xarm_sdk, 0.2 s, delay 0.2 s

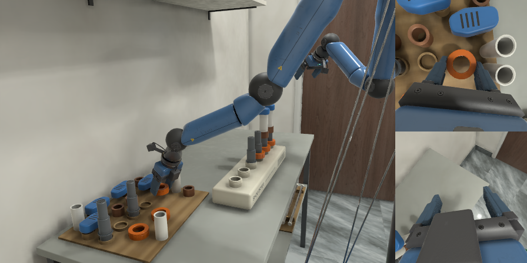R 489 -397 370, 65 -29 -71, -40 -91 0, 94. L 555 482 51, 46 3 -89, 7 -100 0, 59. Base. Camera -314 1080 542, 71 -65 -27, -68 -73 -5
right.set_servo_cartesian([489.4, -397.3, 369.6, 179.9, -44.9, -23.8])
right.set_gripper_position(850)
left.set_servo_cartesian([554.5, 482.0, 50.8, 180.0, -27.2, 4.0])
left.set_gripper_position(534)
base.move(0.0, 0.0, 0.0)

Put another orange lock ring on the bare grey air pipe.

right.set_servo_cartesian([489.0, -397.5, 369.9, 179.9, -44.9, -23.8])
left.set_servo_cartesian([524.7, 472.9, 107.5, 179.8, -27.1, 3.6])
left.set_gripper_position(456)
base.move(0.0, 0.1, 0.0)
